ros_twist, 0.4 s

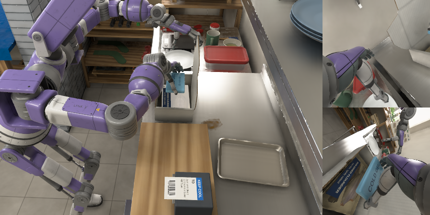R 550 123 117, 51 2 -86, 2 100 3, 96, tips 16 -23 117, 21 119 116, 4 118 118, -13 112 118. L 599 407 124, 29 -13 -95, -91 26 -32, 96, tips 15 25 116, 21 -118 117, 4 -119 118, -12 -120 113. Base. Camera 521 -869 885, -3 73 -68, 100 4 0

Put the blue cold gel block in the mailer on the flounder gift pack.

right_twist: {linear: {x: 0.005, y: 0.000, z: -0.109}, angular: {x: 0.00, y: 0.00, z: 0.00}}
right_gripper: {position: 0.096}
right_thumb: {thumb_x: 0.000, thumb_y: 0.000, thumb_z: 0.000}
right_index: {index_x: 0.000, index_y: 0.000, index_z: 0.000}
right_middle: {middle_x: 0.000, middle_y: 0.000, middle_z: 0.000}
right_ring: {ring_x: 0.000, ring_y: 0.000, ring_z: 0.000}
left_twist: {linear: {x: 0.000, y: 0.000, z: 0.000}, angular: {x: 0.00, y: 0.00, z: 0.00}}
left_gripper: {position: 0.096}
left_thumb: {thumb_x: 0.000, thumb_y: 0.000, thumb_z: 0.000}
left_index: {index_x: 0.000, index_y: 0.000, index_z: 0.000}
left_middle: {middle_x: 0.000, middle_y: 0.000, middle_z: 0.000}
left_ring: {ring_x: 0.000, ring_y: 0.000, ring_z: 0.000}
cmd_vel: {linear: {x: 0.000, y: 0.000}, angular: {z: 0.000}}
